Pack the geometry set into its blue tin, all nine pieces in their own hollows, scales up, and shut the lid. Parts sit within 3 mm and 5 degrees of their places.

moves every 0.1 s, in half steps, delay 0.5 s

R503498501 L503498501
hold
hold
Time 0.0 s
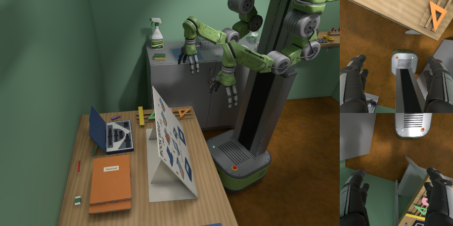C540 R530675572500600500551500414126t518426647i518574647m482574647r482426647e594640605 L569675491500600500449500586126t518574647i518426647m482426647r482574647e636639518

R501500502 L501500502
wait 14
R503500501 L503498498t500499500i500501500m500501500r500499500
R512510500t500506500i500494500m500494500r500506500 L504498488t500494500i500506500m500506500r500494500
R521524499t500512500i500489500m500489500r500511500 L506496472500496500500t500488500i500512500m500512500r500488500
R533542496t500511500i500489500m500489500r500511500 L510494453500482500500t500489500i500512500m500512500r500488500
R544554491t500509499i500490499m500490499r500510499 L515492435500466500500t500491500i500511500m500511500r500489500
R561564477t500506500i500489500m500489500r500511500e540538522 L522492417500452500500t500494500i500511500m500511500r500489500
R575566466t500505500i500489500m500489500r500511500 L530490402498444501500t500495500i500511500m500511500r500489500
R593562471t500506500i500488500m500488500r500512500 L541492397498438501500t500495500i500511500m500511500r500489500
R600550485t500507500i500489498m500489498r500511498e551528550 L550494396497434499500t500493500i500511497m500511497r500489497e498500478
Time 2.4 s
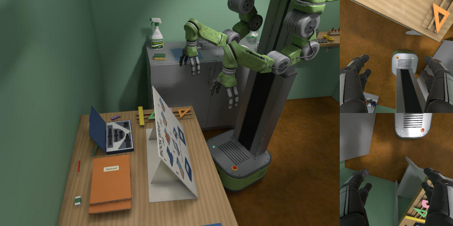C540 R534680572500600500551500414111t518437647i518563647m482563647r482437647e597645607 L570674485500600500445500584110t518563647i518437647m482437647r482563647e635638516

R592542503t500507500i500489493m500489493r500511493 L563496402497434499500t500492500i500511493m500511493r500489493
R578536514t500508500i500488487m500488487r500512487 L574500412500434500500t500491500i500512487m500512487r500488487
R559526517t500509497i500488486m500488486r500512486 L584502420500434500500t500491497i500511487m500511487r500488487
R543516515t500509494i500489491m500489491r500511491 L590504425497434499500t500491493i500504493m500504493r500496493
R523508509t500509491i500489496m500489496r500511496 L594506432499434498500t500491490i500503496m500503496r500497496
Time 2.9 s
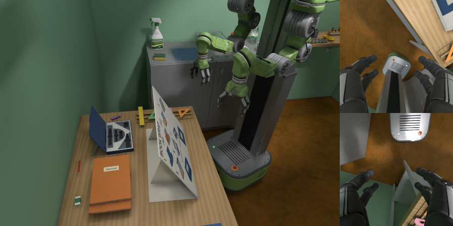C540 R554696566499600500551501414084t518447647i518547646m482547646r482453646e609655616 L578673460500600500411500545084t518553647i518454646m482454646r482546646e633637507

Rt500510488i500490499m500490499r500510499 L596506435499434498500t500490487e525500479
Rt500511489i500494499m500494499r500506499 L596500435499434498500t500490495i500505498m500505498r500495498e524492475
Rt500509494i500494500m500494500r500506500 L596492435499434498500t500502501i500501499m500501499r500499499e523490469
Rt500507498i500495500m500495500r500505500 L595480437499434498500t500501499e520484461
Rt500505500e499508498 L593468438499434498500t500499495e522472460
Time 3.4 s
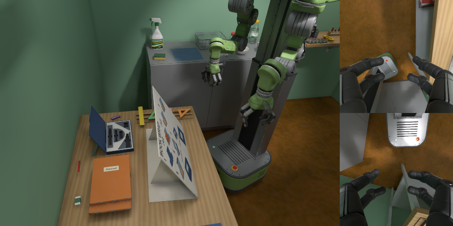C540 R568702569500600500551500414051t518461641i518528631m482528631r482472631e616657626 L600673439499600501401499486055t518538640i518468632m482468632r482532632e637638500

Rt500505500 L588454441499434498500t500496498i500506498m500506498r500494498e520464454
Rt500505500e499504498 L585446443499434498500t500501500i500499500m500499500r500501500e522456453
Rt500504499i500495498m500495498r500505498 L583438444497434499500t500499499
Rt500502500i500500499m500500499r500500499 L584438446499436498500i500497501m500497501
Rt500502499i500499499m500499499r500501499 L586440449499436498500
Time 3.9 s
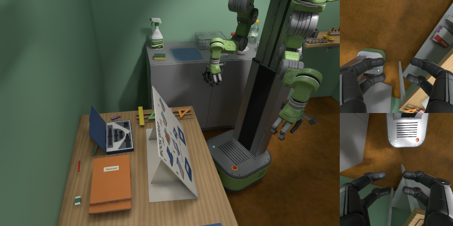C540 R568702568500600500551500414028t518475631i518519631m482519631r482481631e616657626 L625670421499600501427500431047t518533633i518470631m482470631r482530630e644634490

Rt500502500i500502501m500502501r500498501 L587442451499434498500t500500499
Ri500502501m500502501r500498501 L592446455499434498500
L596448457499436498500
L597454462497436499500
L588458467497442499500
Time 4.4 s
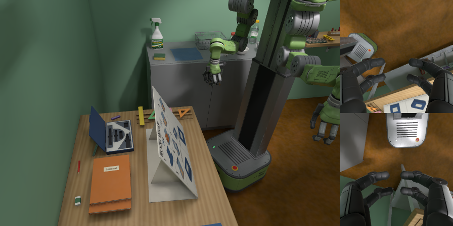C540 R568702568500600500551500414020t518480631i518516630m482516630r482484630e616658626 L648655405499600501479501402044t518530631i518470630m482470630r482530630e651620477

L556474480499464498500
L520488494499486498500
hold
hold
hold
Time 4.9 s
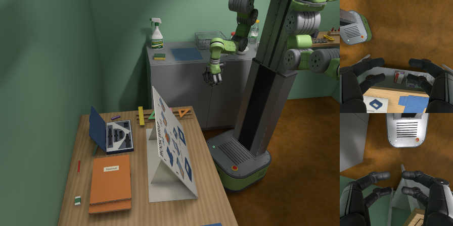C540 R568702568500600500551500414020t518482630i518518631m482518631r482482631e616658626 L672643393499600501537501407045t518531630i518470630m482470630r482531630e662608464

hold
L500498504
R502498503
hold
hold
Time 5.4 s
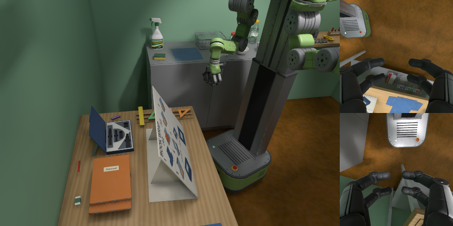C540 R568702569500600500551500414021t518482630i518518631m482518631r482482631e616658626 L675642392500600500543500410045t518531630i518470630m482470630r482531630e663607463

hold
L528486492500484500500
R501500502 L553476483500468500500
L555476481500472500500
L540484488499486498500
L521488496497494499500
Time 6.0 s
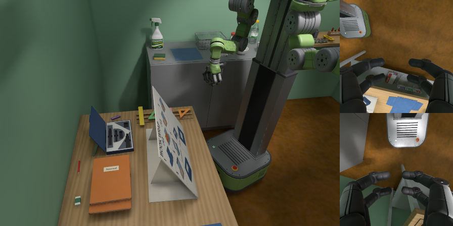C540 R568702569500600500551500414021t518482630i518518631m482518631r482482631e616658626 L675642393500600500543500410045t518531630i518470630m482470630r482531630e663607463

hold
hold
hold
hold
B505496495
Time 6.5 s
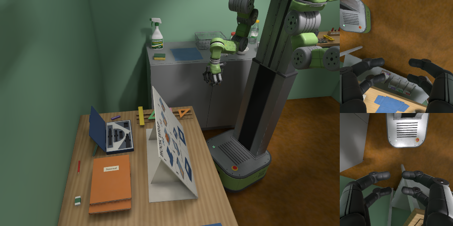C540 R569702568500600500551500414021t518482630i518518631m482518631r482482631e616658626 L685638388500600500558500419045t518531630i518470630m482470630r482531630e668602458

B514490487
B525482478
B534475471
B541469463
B547464457
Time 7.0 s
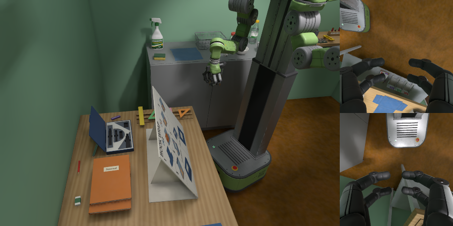C540 R568702569500600500551500414021t518482630i518518631m482518631r482482631e616658627 L685637388500600500559500419045t518531630i518470630m482470630r482531630e667603459

B551461453
B552460453
B552460452
B550461454
B546464458
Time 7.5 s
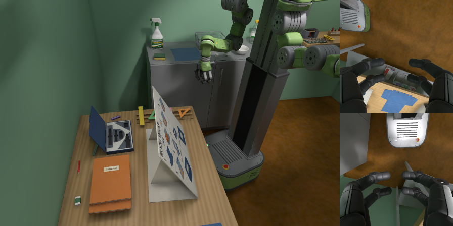C540 R548702579500600500541500409021t518482630i518518631m482518631r482482631e599658633 L646637388500600500550500413045t518531630i518470630m482470630r482531630e630602460

B540469463
B533476470
B524483478
B514490487
B506496496
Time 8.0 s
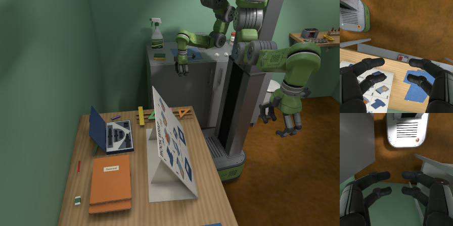C540 R516702602500600500525500403021t518482630i518518631m482518631r482482631e576658645 L579637396500600500535500406045t518531630i518470630m482470630r482531630e578602470

B507500500
B512501501
B513501500
hold
hold
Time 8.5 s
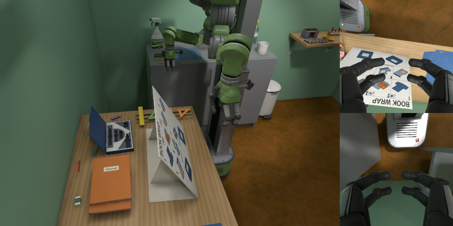C540 R501703615500600500517500401021t518482630i518518631m482518631r482482631e567658652 L546637405500600500526499404045t518531630i518470630m482470630r482531630e557603476

B501499500
B502499500
B503500500
B504501500
B506501500
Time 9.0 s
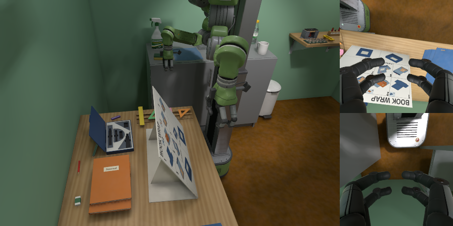C540 R497703613500600500517500401021t518482630i518518631m482518631r482482631e563658651 L542638403500600500526500404045t518531630i518470630m482470630r482531630e552603475

B507500500
B508500500
B508500500
L505496504500500500500 B508500500
B508500500
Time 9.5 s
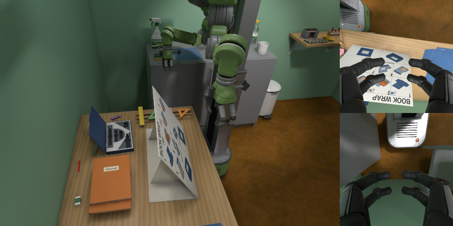C540 R497702613500600500517500401021t518482630i518518631m482518631r482482631e561658650 L543637404499600500527500404045t518531630i518470630m482470630r482531630e551603475

B509500500
B510500500
B511500500
L498498504 B511500500
B511500500
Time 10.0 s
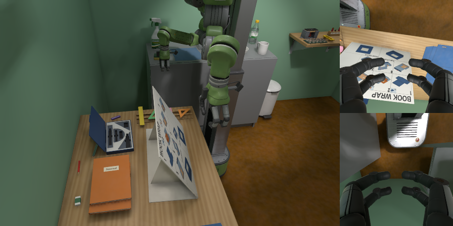C540 R492702613500600500517500401021t518482630i518518631m482518631r482482631e557658650 L538637403500600500526500404045t518531630i518470630m482470630r482531630e547602474

B511500500
B511500500
B511500500
B511500500
B511500500
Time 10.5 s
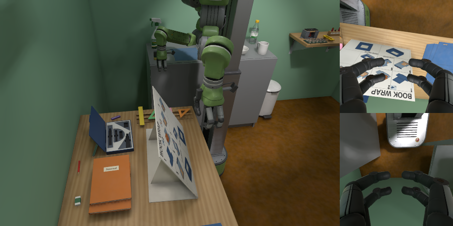C540 R487702611500600500517500401021t518482630i518518631m482518631r482482631e551658649 L532637402500600500526500404045t518531630i518470630m482470630r482531630e541602473

B510500500
B510501500
B510501500
B509500500
B508500500
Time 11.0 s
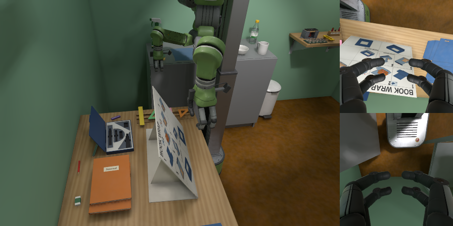C540 R481702611500600500517500401021t518482630i518518631m482518631r482482631e546658648 L527637401500600500526500404045t518531630i518470630m482470630r482531630e535602472

B508500500
B507500500
B506500500
L502498503 B505500500
B505500500
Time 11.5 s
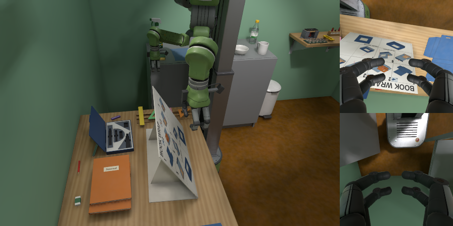C540 R476702609500600500517500401021t518482630i518518631m482518631r482482631e541658647 L522638399500600500526500404045t518531630i518470630m482470630r482531630e530602471

B504500500
B503500500
hold
hold
hold
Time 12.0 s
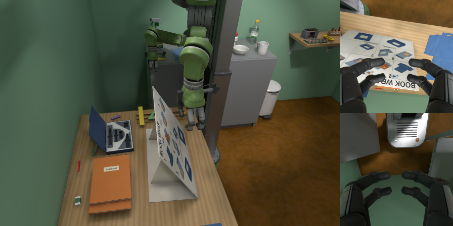C540 R473702609500600500517500401021t518482630i518518631m482518631r482482631e538658646 L518637399500600500526500404045t518531630i518470630m482470630r482531630e527602471

hold
hold
hold
hold
hold
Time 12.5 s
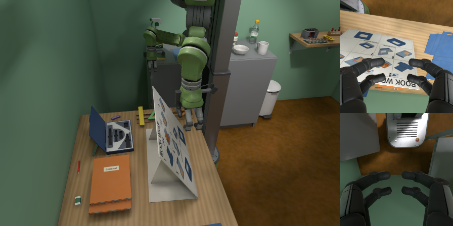C540 R472702609500600500517500401021t518482630i518518631m482518631r482482631e537658646 L517637399500600500526500404045t518531630i518470630m482470630r482531630e526602470

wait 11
B505495500
B514487499
B521480499
B520481499
B512489499
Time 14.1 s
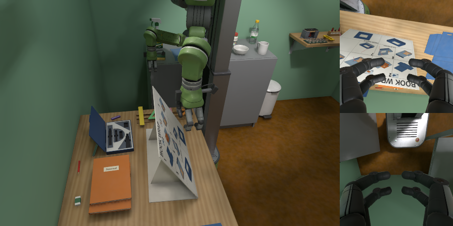C540 R472702609500600500517500401021t518482630i518518631m482518631r482482631e537658646 L517637399500600500526500404045t518531630i518470630m482470630r482531630e527602470

B508497499
B513501500
B523501501
B534501501
B543500500
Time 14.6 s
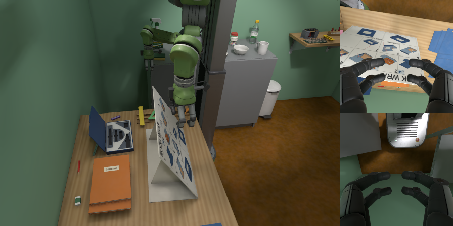C540 R462703615500600500517500401021t518482630i518518631m482518631r482482631e528658652 L507637406500600500526500404045t518531630i518470630m482470630r482531630e517602477

B551500500
B557499500
B560499500
B560500500
B558501500
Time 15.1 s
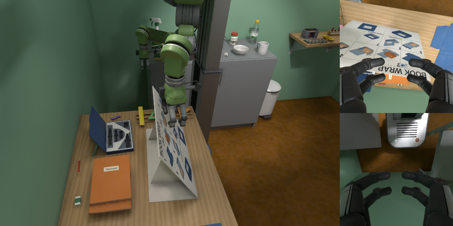C540 R454701612499600500517500401021t518482630i518518631m482518631r482482631e514658649 L500638402499600500526501404045t518531630i518470630m482470630r482531630e504603474

B555501500
B551500500
B544500500
B536500500
B526500500
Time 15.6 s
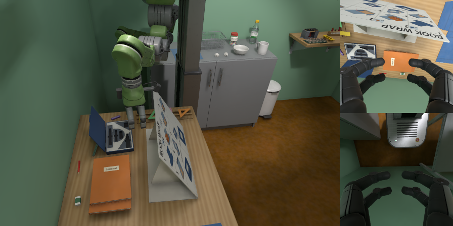C540 R421702608500600500517500401021t518482630i518518631m482518631r482482631e484658644 L466637398500600500526500404045t518531630i518470630m482470630r482531630e473603469

B516500500
B508501500
B511506500
B522514500
B532520500
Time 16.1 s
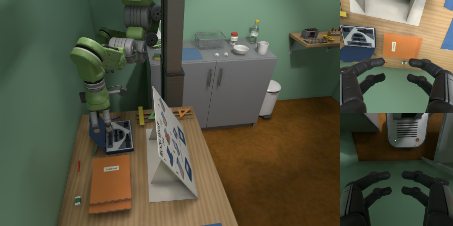C540 R397703604500600500517500401021t518482630i518518631m482518631r482482631e463658641 L442637394500600500526500404045t518531630i518470630m482470630r482531630e452602465

B533520500
B525514500
hold
hold
hold
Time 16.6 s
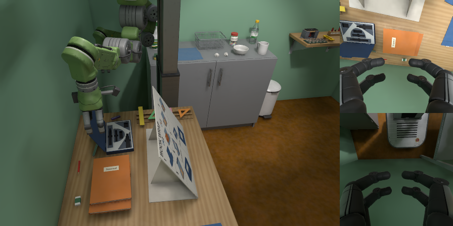C540 R393702600499600499517500401021t518482630i518518631m482518631r482482631e454658634 L439636390499600499526500404045t518531630i518470630m482470630r482531630e443603459

hold
hold
hold
hold
hold
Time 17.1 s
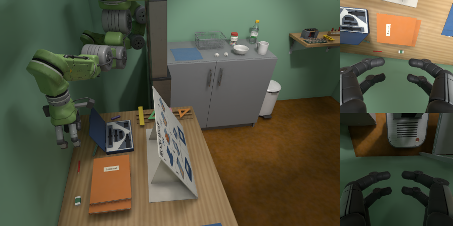C540 R382702592500600500517500401021t518482630i518518631m482518631r482482631e449657630 L427638382500600500526500404045t518531630i518470630m482470630r482531630e438602455

hold
hold
L508494509
R501504502 L502504503
R497516499e497516499 L497518499e498516497
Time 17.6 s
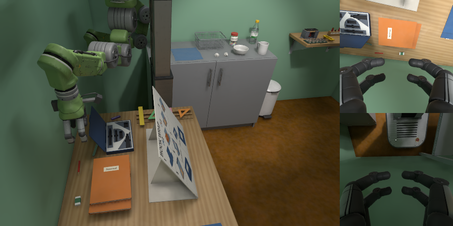C540 R383702592500600500517500401021t518482630i518518631m482518631r482482631e448658630 L428638382500600500526500403045t518531630i518470630m482470630r482531630e438603454

R497530499e498530501 L497532499e499530498
R500544500e500542500 L498544501e500544500
R501554502e501548502 L499550503e500552500
R502552503e500548500 L503546505e499552498
R502544503e500546500 L503540505e501546497
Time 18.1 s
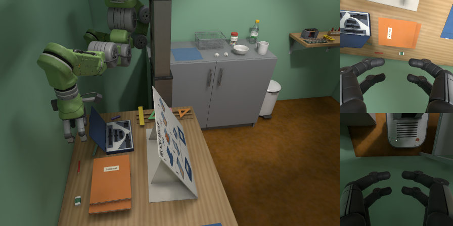C540 R383703593500600500517500401021t518482630i518518631m482518631r482482631e448659630 L429638383500600500526500404045t518531630i518470630m482470630r482531630e438604454

R502542503e500544500 L502540503e501544497
R501542502e500544500 L501542502e499542498
R501544502e498544501 L501544502e499544498
R500544500e498544501 L501542502e499544498
R501544502e500544500 L500542504e499546498
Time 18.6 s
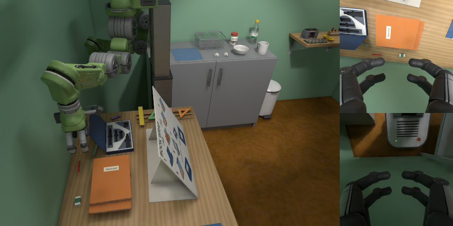C540 R383715593500600500517500401021t518482630i518518631m482518631r482482631e449671630 L428650383500600500526500404045t518531630i518470630m482470630r482531630e438617454

R499542503e500544500 L502540503e499544498
R500540504e500542500 L502538503e499540498
R501530502e497538499 L501528502e501530497
R501516502e497524499 L501514502e501518497
hold
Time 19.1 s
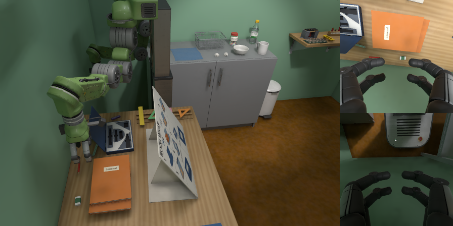C540 R383727592500600500517500401021t518482630i518518631m482518631r482482631e449683630 L428662383500600500526500404045t518531630i518470630m482470630r482531630e438628454

hold
hold
hold
L497510499
L492522495499500503500
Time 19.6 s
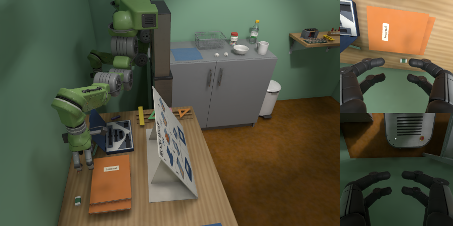C540 R383735593500600500517500401021t518482630i518518631m482518631r482482631e448690630 L428670383500600500526500404045t518531630i518470630m482470630r482531630e438635454

L488536489498500504500e496528491
L482546483498500504500e496528491
L476562477497500507500e495530492
L473572472495500508500
L471578469495500508500
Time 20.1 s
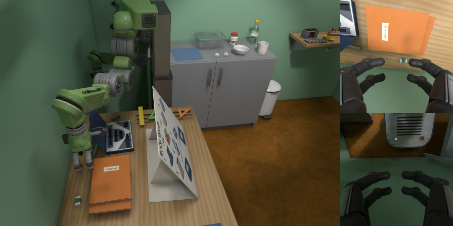C540 R383735593500600500517500401021t518482630i518518631m482518631r482482631e448690630 L428672382499600500526500404045t518531630i518470630m482470630r482531630e437637453

L469578470495500508500
L473572472495500508500
L479560478495500508500
R501500502 L485542484494500506500
L489528490496500505500
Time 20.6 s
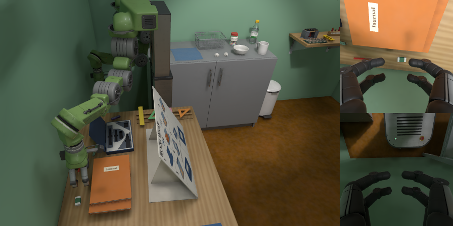C540 R383735593500600500517500401021t518482630i518518631m482518631r482482631e448691630 L421689375494600498526500404045t518531630i518470630m482470630r482531630e436646450

L495514496
hold
hold
hold
L490508499
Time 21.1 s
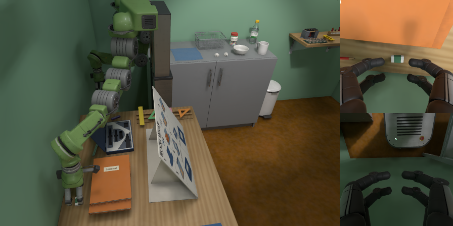C540 R383735593500600500517500401021t518482630i518518631m482518631r482482631e448691630 L415704369489599496526499403045t518531630i518470630m482470630r482531630e434652447

L481518496
L478530495
L483536496
L490534499
L498522501
L502510503
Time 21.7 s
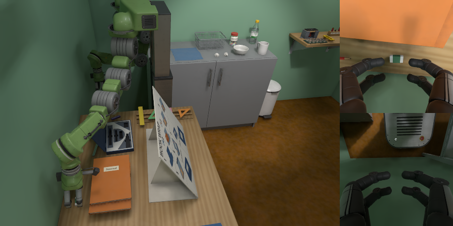C540 R383735593500600500517500401021t518482630i518518631m482518631r482482631e448691630 L414706369488599496526499404045t518531630i518470630m482470630r482531630e433653447

hold
hold
Lt500496500i500503500m500503500r500497500
Lt500494500i500505500m500505500r500495500
Li500505500m500505500
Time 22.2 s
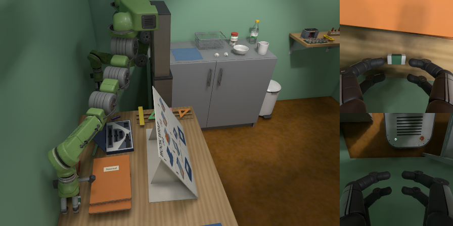C540 R383735593500600500517500401021t518482630i518518631m482518631r482482631e448691630 L410714367488599496526499403045t518531630i518470630m482470630r482531630e432654446

Lt500497500i500505500m500505500r500495500
Lt500498500i500505500m500505500r500495500
Lt500501500i500501500
Lt500501499i500503499m500502499r500498499
Lt500498498i500506497m500504498r500496498
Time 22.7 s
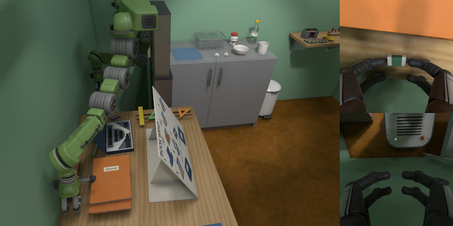C540 R383735593500600500517500401021t518482630i518518631m482518631r482482631e448691630 L411714367488599496526499404037t518526630i518473630m482473630r482528630e432654446

Lt500496498i500508497m500506497r500494497
hold
Lt500493498i500508497m500506498r500494498
hold
Lt500492498i500508498r500497500
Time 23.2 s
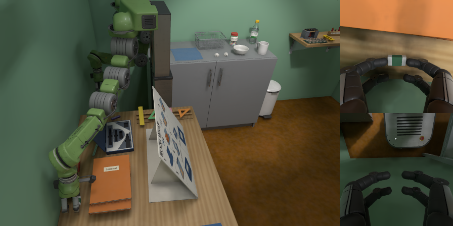C540 R383735593500600500517500401021t518482630i518518631m482518631r482482631e448691630 L411714368488599496526499404034t518526630i518476630m482478630r482522630e432654446

Lt500495499i500506499m500500501r500501501
R501492502e500488500 L502492503t500497499i500505499m500497502r500503502e500494500
R501480502e500474500 L502480503t500498499i500504499m500496502r500504502e500482500
R501466502e500464500 L501464502t500498499m500496502e500466500
R501454502e497458499 L501450502i500503499r500503501e499458498
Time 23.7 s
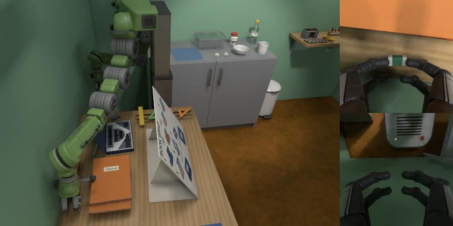C540 R383735593500600500517500401021t518482630i518518631m482518631r482482631e448691630 L411714367488599496526499404030t518524630i518478630m482486627r482514627e432654446

R501448502e497456499 L502446503t500498500i500502500m500498501e499454498
R502452503e498456501 L502450503r500502501e500454500
R501456502e500456500 L502454503e500454500
R501456502e500456500 L501454502t500499499e500454500
R501456502e498456501 L501454502m500499500e500454500
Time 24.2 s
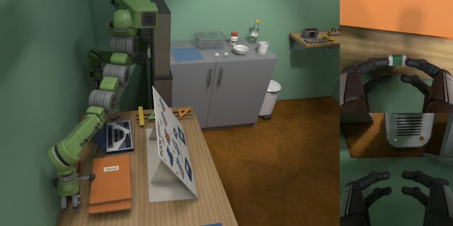C540 R383729592500600500517500401021t518482630i518518631m482518631r482482631e448684630 L411709367488599496526499404030t518524631i518478631m482483629r482518629e432648446

R502456503e500456500 L500454504r500501500e500456500
R501458502e500456500 L500454504i500502499e500456500
R501456502e498456501 L502454503e500454500
R501456502e498456501 L501454502e500452500
R501460502e500458500 L502460503e500456500
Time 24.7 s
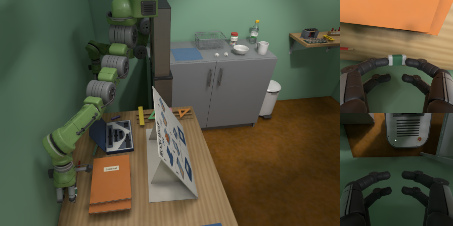C540 R383717592500600500517500401021t518482630i518518631m482518631r482482631e448672630 L411696367488599495526499404030t518524631i518478631m482481630r482520630e432636446

R501474502e501466502 L502472503e500462500
R502488503 L502486503
hold
hold
hold
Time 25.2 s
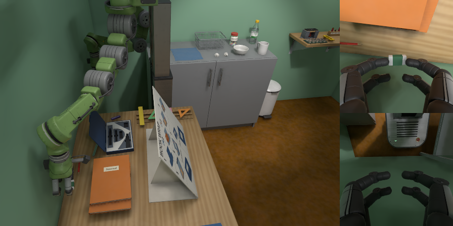C540 R383705592500600500517500401021t518482630i518518631m482518631r482482631e448660630 L410684367488599495526499404030t518524631i518478631m482481630r482520630e432625446

hold
L503488508
L506482513
L512482526
L517486541
